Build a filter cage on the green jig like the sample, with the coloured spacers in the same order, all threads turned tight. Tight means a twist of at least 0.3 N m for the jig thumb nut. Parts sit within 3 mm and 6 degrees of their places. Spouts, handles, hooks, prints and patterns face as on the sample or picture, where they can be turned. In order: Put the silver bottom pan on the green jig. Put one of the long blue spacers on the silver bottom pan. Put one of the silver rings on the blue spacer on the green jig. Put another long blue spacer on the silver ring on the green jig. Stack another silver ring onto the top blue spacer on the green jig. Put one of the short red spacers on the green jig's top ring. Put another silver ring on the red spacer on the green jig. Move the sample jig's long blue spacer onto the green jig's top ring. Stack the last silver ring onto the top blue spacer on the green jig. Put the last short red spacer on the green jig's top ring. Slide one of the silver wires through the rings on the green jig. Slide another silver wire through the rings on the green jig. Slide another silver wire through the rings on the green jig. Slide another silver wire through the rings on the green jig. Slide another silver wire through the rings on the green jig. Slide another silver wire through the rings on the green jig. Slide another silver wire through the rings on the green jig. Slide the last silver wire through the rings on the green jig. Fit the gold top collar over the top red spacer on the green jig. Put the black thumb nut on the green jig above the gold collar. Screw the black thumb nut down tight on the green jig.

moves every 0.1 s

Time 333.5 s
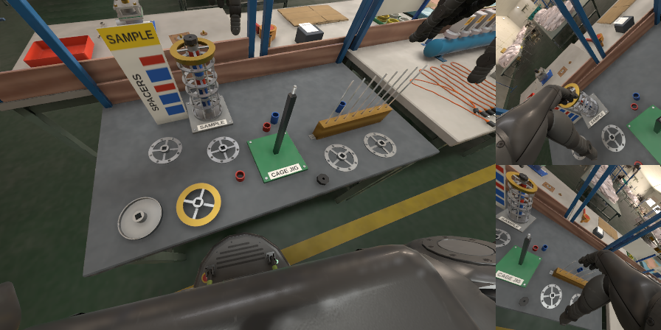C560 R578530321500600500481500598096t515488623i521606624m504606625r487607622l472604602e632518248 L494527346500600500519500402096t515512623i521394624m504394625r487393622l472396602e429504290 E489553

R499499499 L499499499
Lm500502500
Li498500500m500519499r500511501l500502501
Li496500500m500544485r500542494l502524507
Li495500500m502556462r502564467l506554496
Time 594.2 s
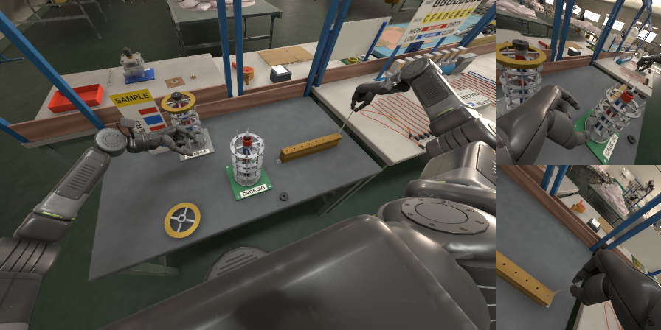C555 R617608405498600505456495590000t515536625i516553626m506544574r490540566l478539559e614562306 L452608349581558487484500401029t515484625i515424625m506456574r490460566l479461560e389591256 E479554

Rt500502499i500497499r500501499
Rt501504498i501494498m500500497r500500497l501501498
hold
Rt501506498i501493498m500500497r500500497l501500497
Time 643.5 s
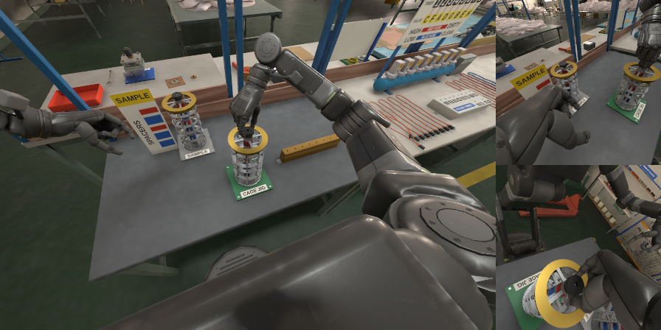C555 R501593353499600500437499423020t514521624i515569625m507545563r490543556l478542551e573569333 L415584330550587492484501401028t515483624i515423625m506456574r490460566l478461560e371570238 E479554

R502500498500508500500
R503501498500518500500t504520496i503481495
R504501498500534500500t504521495
R503501498500548500500
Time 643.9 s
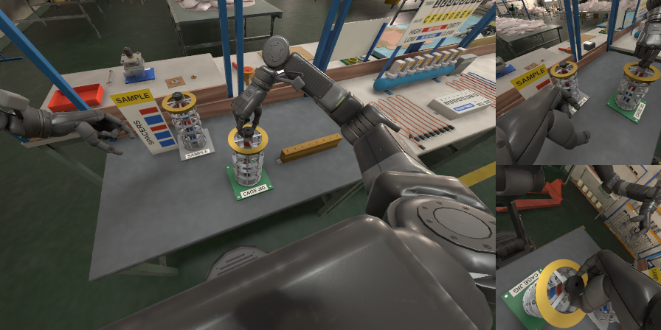C555 R501594353500600500416500445020t512522624i515569625m507545563r490543556l478542551e579571331 L415584330550586492484501401028t515483624i515423625m506456574r490460566l478461560e371570238 E479554

R503501498499557500500t506520495i503480494
R503501498499559500500
R503501498500557500500
R503501497500556500500
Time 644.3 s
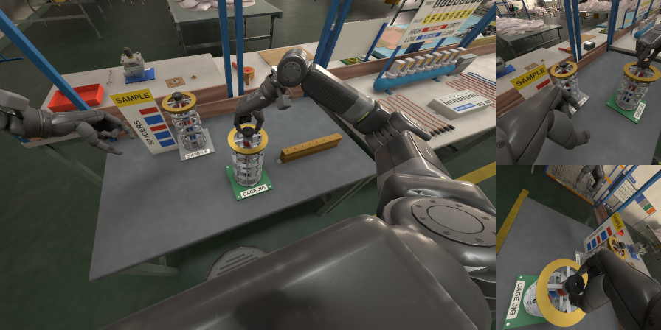C555 R501594354500600500402500519019t513523624i515570625m507545563r490543556l478542551e593571324 L415584330550586492484500401028t515483624i515423625m506456574r490460566l478461560e371570238 E479554

R502501497500556501500
R502501497499556501500
R502501497499556500500t505517496
R501501497499557500500
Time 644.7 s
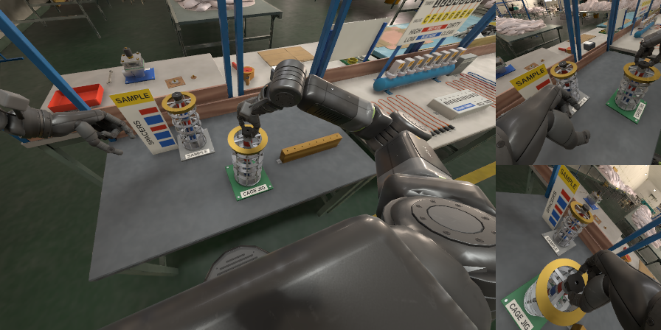C555 R502594354499600500441500581019t515524624i515571625m507545563r490543556l478542551e592571324 L415584330550587492484500401028t515483624i515423625m506456574r490460566l478461560e371570239 E479554

R501501497500559500500e458506519
R500501496500559499500e454491524
R500501497499555499500e456476524
R500501497499550499500e464453523
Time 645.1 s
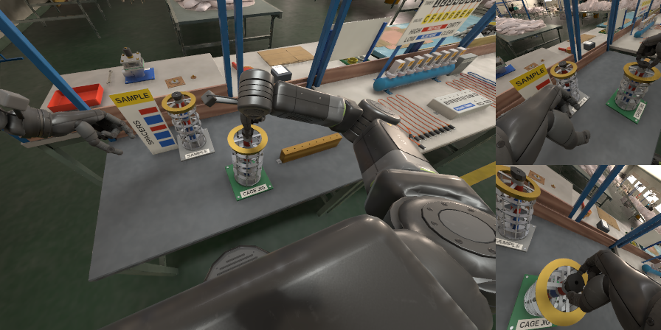C555 R501594353499600500512500599019t516524624i515571625m507545563r490543556l478542551e577568332 L415584330550587492484500401028t515483624i515423625m506456574r490460566l478461560e371570239 E479554

R500501497499547499500t501516496e466434519
R501501497499551499500e462423514
R501500498499556500500e458432507 Le500500500
R501500498499558500500e459449502
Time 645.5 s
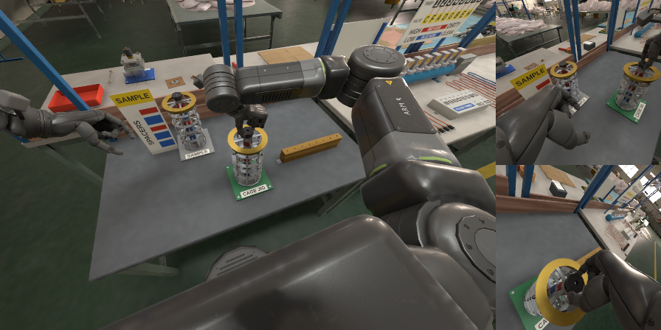C555 R502594353499600500573501568019t516523624i515571625m507545563r490543556l478542551e563542338 L415584331550587492484500401028t515483624i515423625m506456574r490460566l478461560e371570239 E479554

R501500498499552500500e464462498
R501500498499533500500
hold
hold
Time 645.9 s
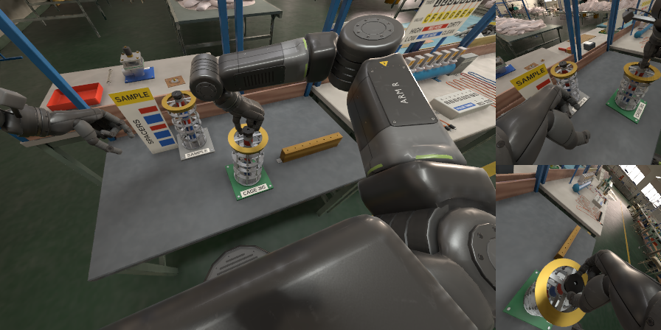C555 R502593353499600500594500535020t516523624i515570625m507545563r490543556l478542551e554532337 L415583330550586492484501401028t515483624i515423625m506456574r490460566l478461560e371570239 E479554

R501500498500500500500
R501500498
R501499499
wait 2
Rt500518496
hold
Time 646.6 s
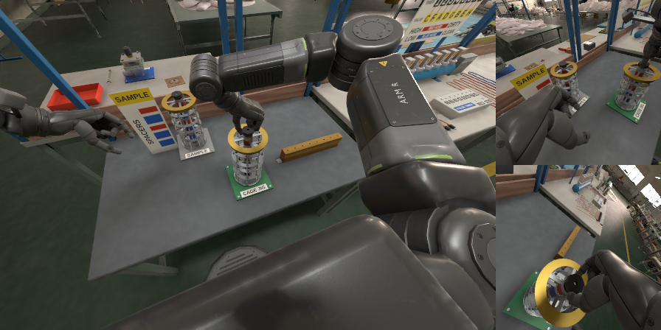C555 R502593353500600500594500535020t516522624i515569625m507545563r490543556l478542551e554532337 L415583330550587492484501401028t515483624i515423625m506456574r490460566l478461560e371570239 E479554

R501499499
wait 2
R501499499
Rt500512498i502487497
R501500498500499500500t500502500i500498500e499495499
Rt500499500i500501500e499494499
R500500499500498500500t500499500i500502500e498491498
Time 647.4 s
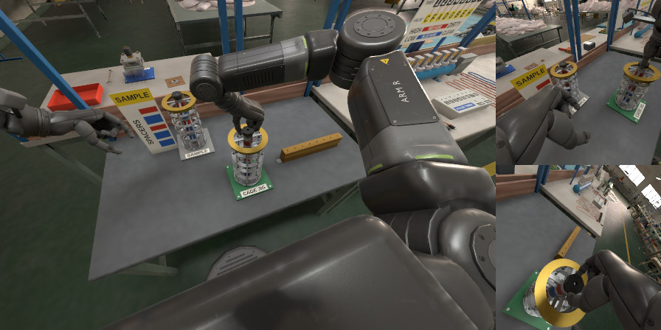C555 R502593353500600500593500536022t517520625i515571626m507545563r490543556l478542551e554531337 L415583330550587493484501401028t515483624i515423625m506456574r490460566l478461560e371570239 E479554

R500501500500495500500t500498500i500502500e499491498
R501500500500490500500t500497500i500502500e501489497
R501499501500481500500t499495500i500506500m500499503r500498502l500499502
R502499501500465500500i500506500m500499507r500499504l500499503
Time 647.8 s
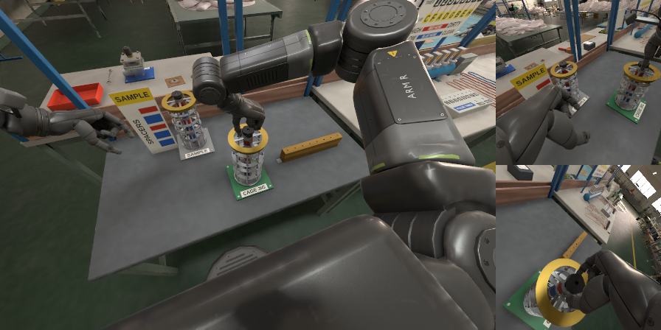C555 R502593354500600500585500553028t516517625i515576626m507544564r490542557l478541552e555526336 L415583330550586492484501401028t515483624i515423625m506456574r490460566l478461560e371569239 E479554

R502499500500452500500t499498500i500504500m500498507r500498507l501498506e530492495
R502499499500446500500i500501500m500499507l500499504
R502499499500444500500m500500505r500500504l500500503
R501499499500444500500r500500502l500500502e550501488
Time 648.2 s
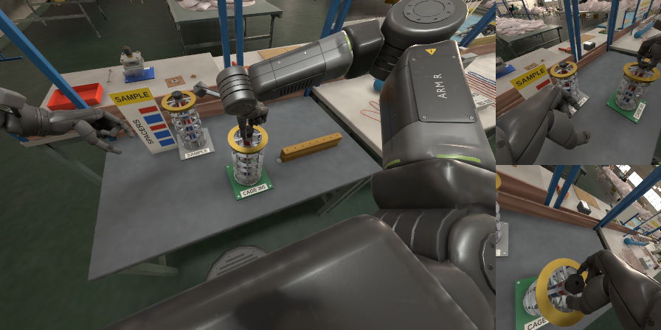C555 R502593354500600500528500596030t515516625i515578626m507543573r490541563l478540557e569525334 L415583330550586493484501401028t515483624i515423625m506456574r490460566l478461560e371569239 E479554

R501499499500444500500m500501502r500500502
R501499499500444500500
R502499500500445500500r500500502l501500501e550513481
R502499500500448501500r500499501
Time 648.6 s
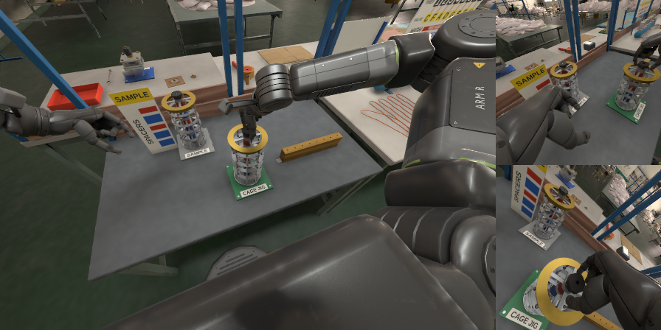C555 R501593354501600500454501589030t515516625i515578626m507544574r490541565l478540558e588528328 L415583331550587493484501401028t515483624i515423625m506456574r490460566l478461560e371570239 E479554

R501499500500450501500r500499501
R501499500500455501500l500499501e521506488
R500499500500459501500
R500498500499461501500
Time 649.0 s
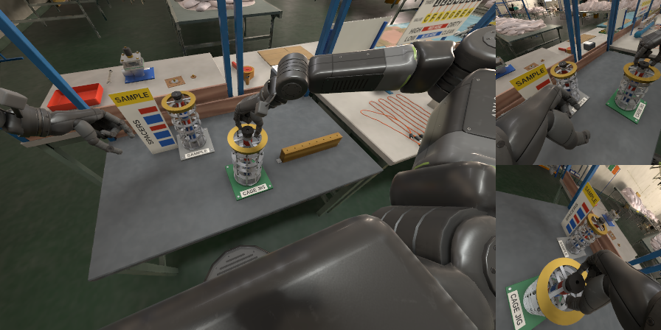C555 R501593354500600500412500548030t515516625i515578626m507544574r490540566l478539559e597531323 L415583331550587492484500401028t515483624i515423625m506456574r490460566l478461560e371570239 E479554

R500499500499461500500
R501499500500460500500
R501500499500457500500
R500500499500452500500
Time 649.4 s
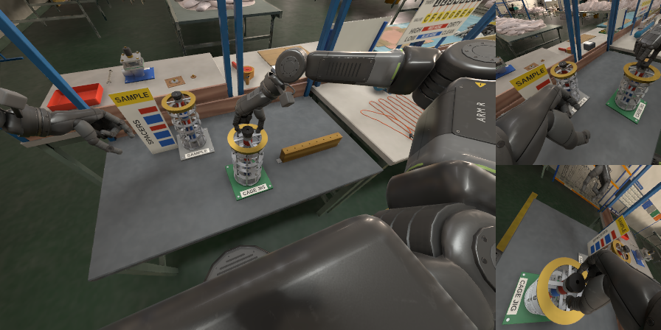C555 R502593354501600500400501494030t515516625i515578626m507544574r490540566l478539559e596536325 L415583331550587492484500401028t515483624i515423625m506456574r490460566l478461560e371570239 E479554

R500499499500448500500
R500498499500446501500
R500499498500444501500e459507520
R500499498500443500500
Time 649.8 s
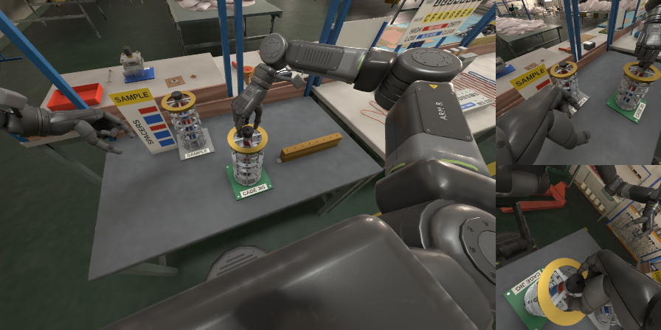C555 R502593354500600500424500436030t515516625i515578626m507544574r490540566l478539559e583541332 L415583330549587492484500401028t515483624i515423625m506456574r490460566l478461560e371570239 E479554

R500499499500443500500
R500499499500444500500e448500514
R501499499501444499500
R501499499501443499500e453490506
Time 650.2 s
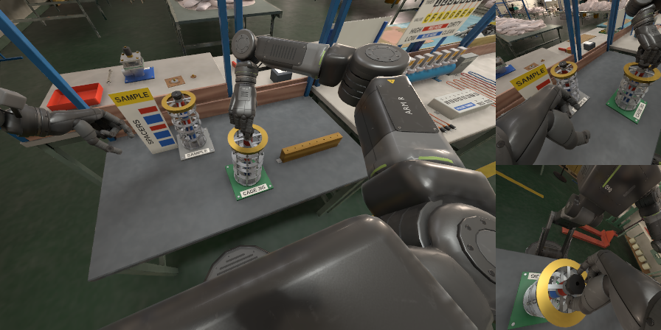C555 R502593353499600500499500400030t515516625i515578626m507544574r490540566l478539559e565541338 L415583330550587492484500401028t515483624i515423625m506456574r490460566l478461560e371570239 E479554

R501499499501450499500e461484502
R501499500501469499500
hold
R502499500
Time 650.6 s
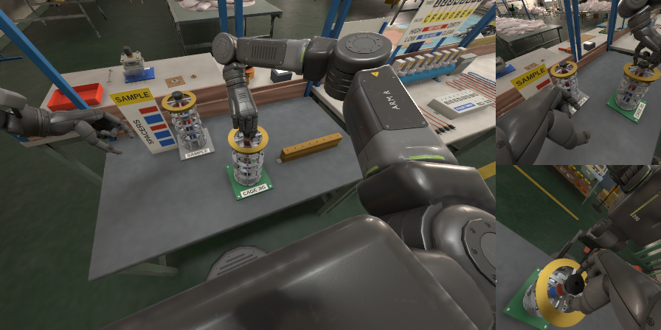C555 R502593354500600500535500406030t515516625i515578626m507544574r490540566l478539559e555538338 L415583330550586493484501401028t515483624i515423625m506456574r490460566l478461560e371570239 E479554

R503499500500500500500
hold
Rt499501500i500498500
Rt499505500i500495500
R501499499500502500500t500505500i500495500
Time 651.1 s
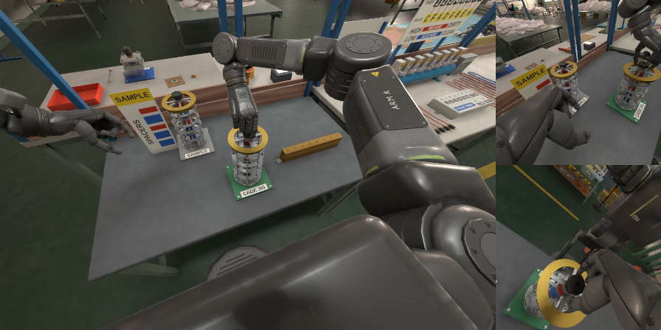C555 R502593354500600500535500406028t515517625i515576626m507544574r490540566l478539559e555538338 L415583330550587492484501401028t515483624i515423625m506456574r490460566l478461560e371570239 E479554

R501499499500505500500t500505500i500494500e502497499
R501499499500510500500t500504500i500494500
R501499499501524500500t500501500i500499500
R501499499501541500500t501506499i501494499e528502498
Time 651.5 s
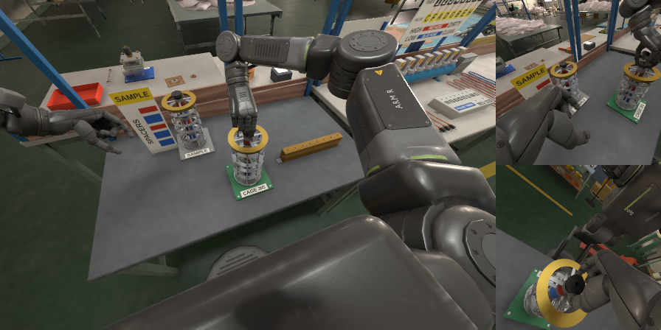C555 R502593353501600500520500402022t514520625i515571626m507544574r490540566l478539559e557537338 L415583330550586492484501401028t515483624i515423625m506456574r490460566l478461560e371569239 E479554

R502500500500552501500t502513497i502487497m500500497r500500497l501500498
R502499500500556501500t503519495i502482495e547499491
R502499499500557501500m500500497r500500497l501501497
R502499499500557500500t503518496i502480495m500500497r500500497l501500497e550495484
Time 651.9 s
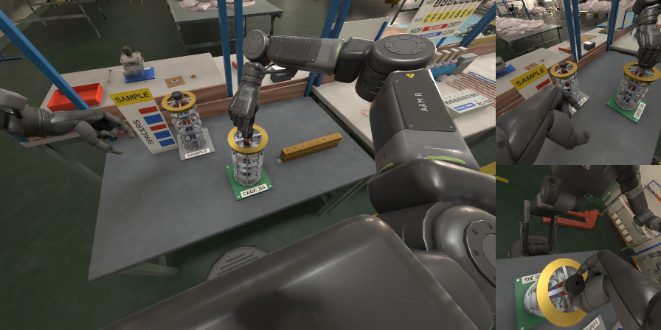C555 R501593353501600500450501413019t514523624i515571625m507544571r490540563l479539557e574537335 L415583330550586492484500401028t515483624i515423625m506456574r490460566l478461560e371570239 E479554

R502499499500547501500m500500497r500500497
R501498499500533501500m500500497r500500497l500500498
R501499499500523501500t504518496m500500497r500500497l500500498
R501499500500519500500
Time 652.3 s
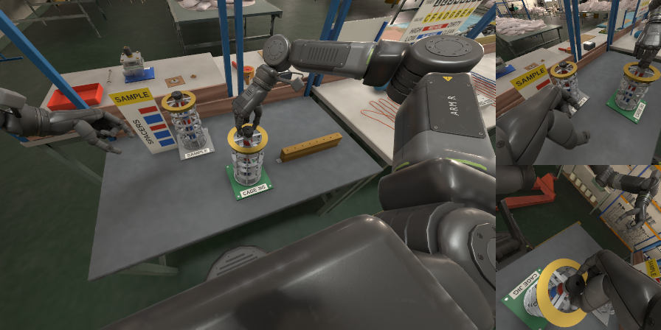C555 R501593353500600500414500449019t513523624i515570626m507544567r490540560l479539554e586536330 L415583330550587492484501401028t515483624i515423625m506456574r490460566l478461560e371570239 E479554

R501499499501519500500m500500497r500501497l500501498e514494492
R502499499501519500500
R502499499501526500500
R502499499500537500500i502481495m500501498r499501499l500501499e518484486
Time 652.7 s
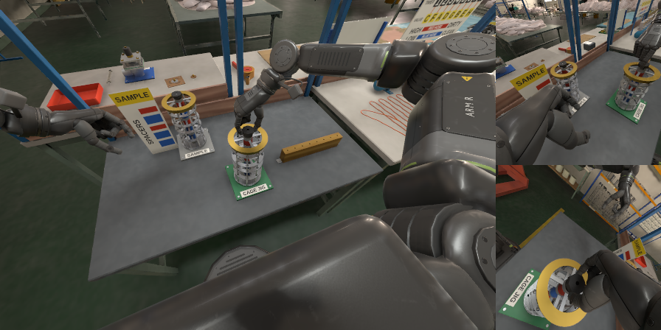C555 R501593354500600500403500475019t514523624i515571626m507544565r490541557l479540552e592534327 L415583330550586492484501401028t515483624i515423625m506456574r490460566l478461560e371570239 E479554

R502499499500543500500
R502499499501540500500e507471487
R501499499501536500500r500502499l500501499
R501499499500534500500
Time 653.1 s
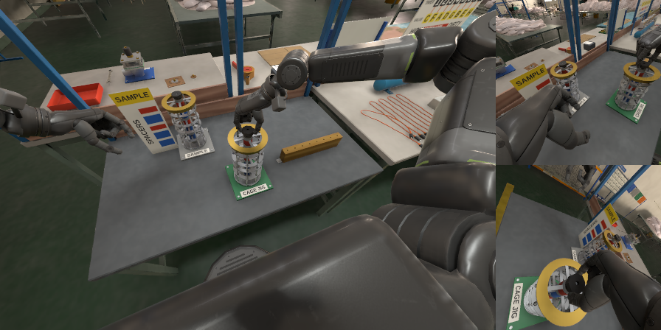C555 R501593354500600500404500528019t515523624i515571626m507545563r490542556l478541551e595524322 L415583330550587492484500401028t515483624i515423625m506456574r490460566l478461560e371570239 E479554

R502499499500534500500e497491498
R502499499500534499500e499506503
R502499499501536499500e498517508
R502499499501542499500e490519513
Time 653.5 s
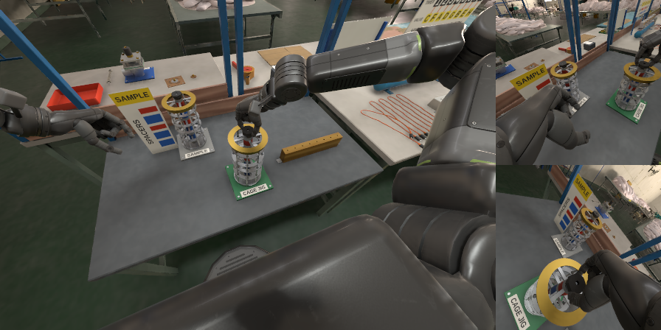C555 R501593353500600499426501568019t515524624i515571626m507545563r490543556l478542551e595524322 L415583330550586492484500401028t515483624i515423625m506456574r490460566l478461560e371570239 E479554

R502499499501549499500
R501499499501555500500
R501499500501557499500
R501499500501557499500e445490519
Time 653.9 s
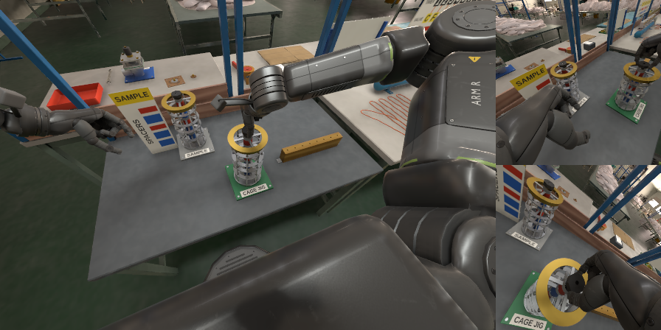C555 R501593354499600499487500599019t516524624i515571626m507545563r490543556l478542551e582525330 L415583330550587492484501401028t515483624i515423625m506456574r490460566l478461560e371569239 E479554

R501499499500557499500e441486514
R501499499500557500500t500517496
R502498500500557500500e451498508
R502499499500557499500e453493503
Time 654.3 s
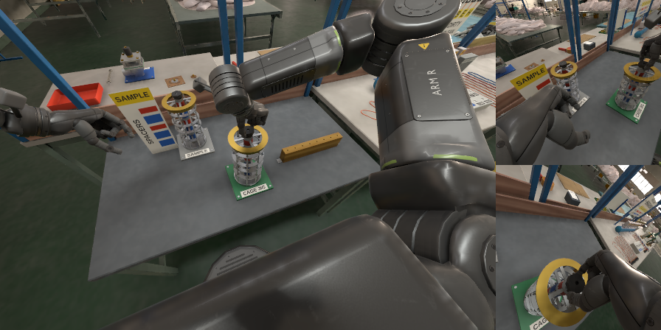C555 R502593354499600500560501580020t516523624i515571626m507545563r490543556l478542551e562523334 L415583330550587492484500401028t515483624i515423625m506456574r490460566l478461560e371570239 E479554

R502499499500556499500e455484497
R501498499501541499500t500516496i503483495
R502498499501521500500
Rt500515496
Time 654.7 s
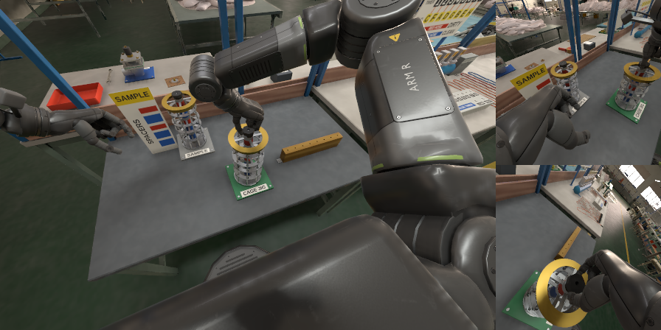C555 R502593354501600500593499536020t515523624i516571626m507545563r490543556l478542551e550519334 L415583330550586492484501401028t515483624i515423625m506456574r490460566l478461560e372569239 E479554

Rt501518496i502481495
Rt502519495
Rt501513497i501488497
R501498499500499500500t500503499i500497499
R501498499500498500500t500499500i500501500
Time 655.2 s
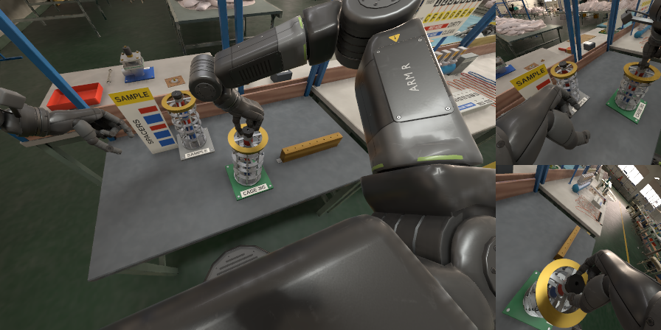C555 R502593353500600500594500535020t515522624i516570625m507545563r490543556l478542551e550519334 L415583330550586493484501401028t515483624i515423625m506456574r490460566l478461560e371569239 E479554

R501498499500497500500t500498500i500501500e499497499
R501498500500496500500t500498500i500502500e500497499
R500498500500491500500t500498500i500502500e502497499
R500499500500483500500t500495500i500505500m500499503r500499502l500499501
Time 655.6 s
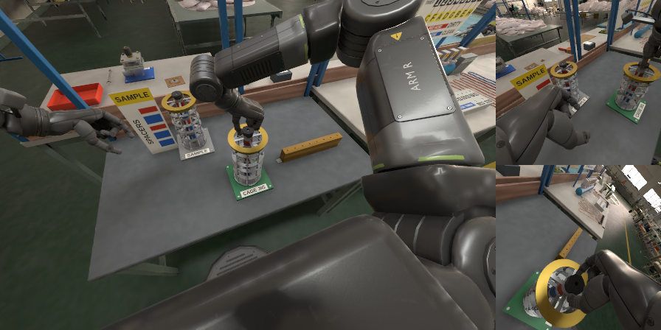C555 R502593354501600500591499541025t515519624i516573625m507545563r490543556l478542551e550518333 L415583330550587493484501401028t515483624i515423625m506456574r490460566l478461560e371570239 E479554

R501500500500467501500t500496500m500500506r500497503l501497503
R502500500500453501500m500500506r500498506l500499504e530492495
R502499499500445500500i499502500m500500506r500499504l500499503
R502498499500444500500m500499505r500500503l501499506
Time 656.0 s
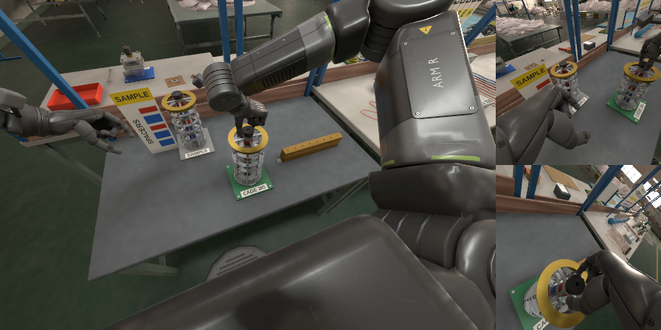C555 R501593354500600500555500583030t515516624i516577626m507544570r490541561l478540554e561515332 L415583330550586492484501401028t515483624i515423625m506456574r490460566l478461560e371569239 E479554

R501499499500444500500m500499504r500500502e551503491
R501500499500444500500r500500502
R501499499500444500500m500500502r500500502e554509485
R501499499500445500500r500500502
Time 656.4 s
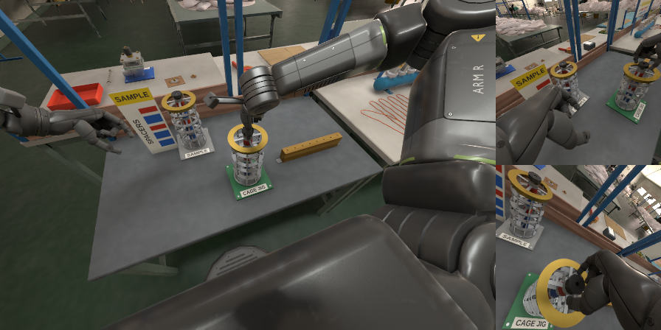C555 R501593354501600500482501598030t515515624i515578626m507543574r490541563l479539559e580518328 L415583330550586493484501401028t515483624i515423625m506456574r490460566l478461560e371569239 E479554

R501499500500449501500r500500502
R501499500500453501500r500500502e532511487
R502499500500457501500
R501498500500461501500
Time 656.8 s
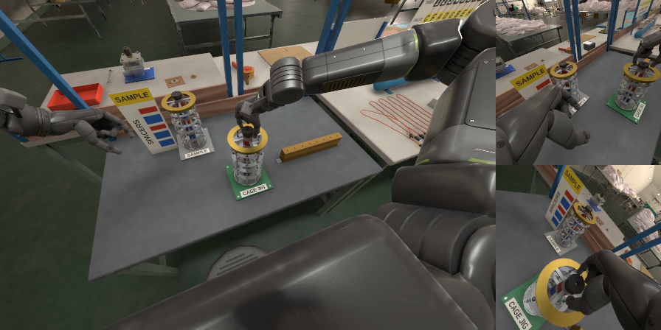C555 R501593354501600500426500567030t515515624i515578626m507543575r490540566l479539559e593522323 L415583331550587493484501401028t515483624i515423625m506456574r490460566l478461560e371570239 E479554

R500499500500463500500e511521500
R500499500500463500500e507533505
R501500500500461500500e504541508
R501499500500459500500e498541510
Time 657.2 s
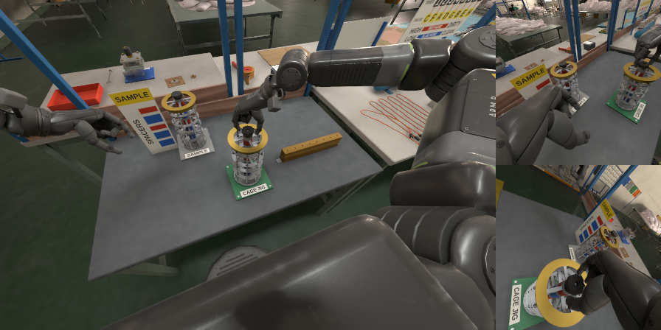C555 R501593354501600500403501523030t515515624i515578626m507543575r490540566l479539559e597533324 L415583331550587492484500401028t515483624i515423625m506456574r490460566l478461560e371570239 E479554

R501499499500454500500
R501500498500449500500
R500498498500445501500
R499499498500443501500
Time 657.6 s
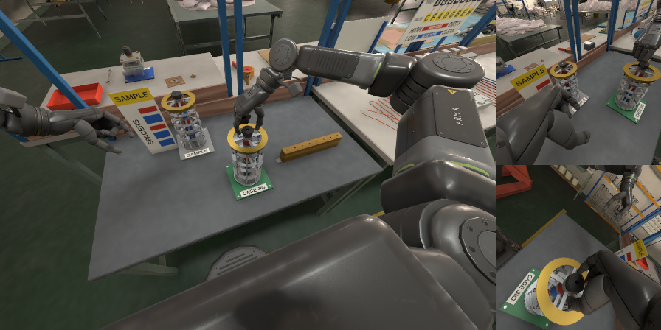C555 R501593354501600500409500458030t515515624i515578626m507543575r490540566l479539559e589543330 L415583330549587492484500401028t515483624i515423625m506456574r490460566l478461560e371569239 E479554

R499499499500443500500
R500499499500443500500e449503518
R501499499500444499500e449495514
R501499499501444499500
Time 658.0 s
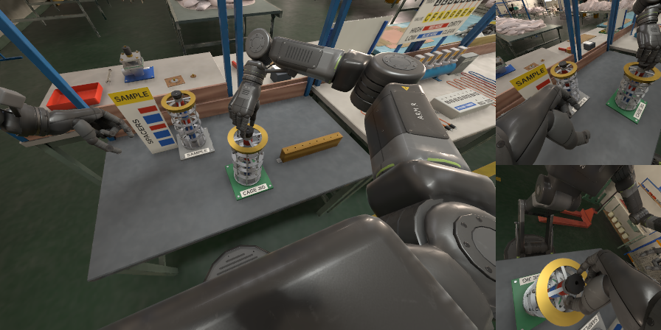C555 R501593354499600499463499407030t515515624i515578626m507543575r490540566l479539559e571544336 L415582330550587492484500401028t515483624i515423625m506456574r490460566l478461560e371569239 E479554

R501499499501443499500e451488507
R500499499501445500500e456478503 Le500496499
R501498500501461499500e469476500
R502499500501481499500
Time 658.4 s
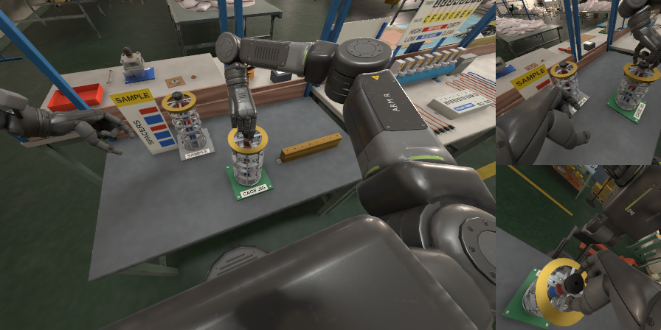C555 R501594354500600499531500405030t515515624i515578626m507543575r490540566l479539559e555539338 L415583330550587492484500401028t515483624i515423625m506456574r490460566l478461560e371569238 E479554

hold
hold
hold
R501500499
